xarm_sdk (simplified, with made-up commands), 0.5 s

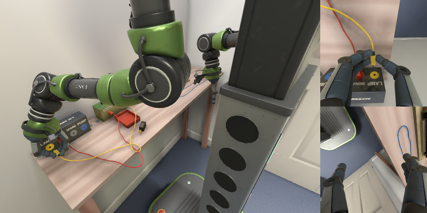R 177 -242 84, 28 -17 -94, 89 -32 32, 126, tips 0 -75 146, 12 74 147, -12 74 147. L 337 416 54, 4 2 -100, -4 100 1, 6, tips 0 12 145, 12 -10 146, -12 -12 147. Base. Camera -183 396 464, 62 -56 -55, -69 -72 -5
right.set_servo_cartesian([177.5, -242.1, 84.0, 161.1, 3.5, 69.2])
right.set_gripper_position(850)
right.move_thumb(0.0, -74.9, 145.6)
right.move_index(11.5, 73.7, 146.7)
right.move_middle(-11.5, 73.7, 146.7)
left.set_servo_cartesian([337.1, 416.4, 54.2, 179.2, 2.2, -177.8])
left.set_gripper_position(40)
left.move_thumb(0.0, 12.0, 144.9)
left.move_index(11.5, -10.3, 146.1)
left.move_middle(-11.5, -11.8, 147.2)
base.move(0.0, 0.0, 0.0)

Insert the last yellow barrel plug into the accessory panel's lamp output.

right.set_servo_cartesian([177.4, -242.2, 84.0, 161.0, 3.5, 69.1])
right.move_index(11.5, 73.6, 146.7)
right.move_middle(-11.5, 73.6, 146.7)
left.set_servo_cartesian([342.9, 421.2, 45.7, 179.7, 0.5, -177.0])
left.set_gripper_position(0)
left.move_thumb(0.0, -0.4, 139.7)
left.move_index(11.5, -2.6, 142.7)
left.move_middle(-11.5, -0.5, 142.7)
